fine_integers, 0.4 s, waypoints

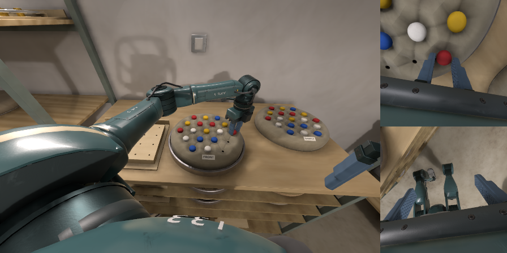R 323 -141 272, 0 0 -100, 0 -100 0, 110. L 564 144 93, 0 0 -100, 92 -39 0, 31. Base. Head 36 40. Camera 98 51 478, 62 45 -64, 59 -80 0
32298,-14084,27176,-31395,-2,-11,11000,56417,14385,9325,-26163,-17347,40,3067,0,0,0,6364,6996

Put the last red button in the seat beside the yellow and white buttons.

32299,-14084,27178,-31395,-5,-13,11000,56397,14408,10138,-26204,-17258,105,3074,-44,8,2,6360,6996
